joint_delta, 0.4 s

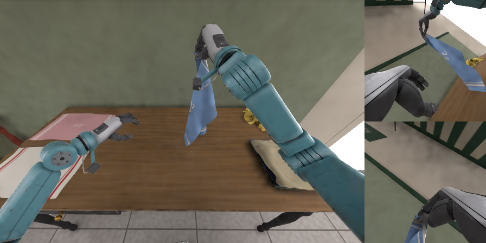R joints 69 19 -43 115 -4 -63 48, 603 -49 1301, 87 24 -43, 41 11 90, 0, tips 13 42 124, 21 48 125, 5 53 123. L joints 7 38 0 125 63 -37 -16, 502 212 1031, 58 -40 -71, -58 40 -71, 45, tips 15 -17 124, 21 -77 125, 4 -77 125. Torso joints 322. Base. Head 1 41. Camera 147 1 1386, 75 1 -66, 1 -100 0

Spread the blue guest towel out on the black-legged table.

R500500500500499501501500t507537479i497475486m500492495 L500500500500500500500499t500501500i500500500m500500500 E496495
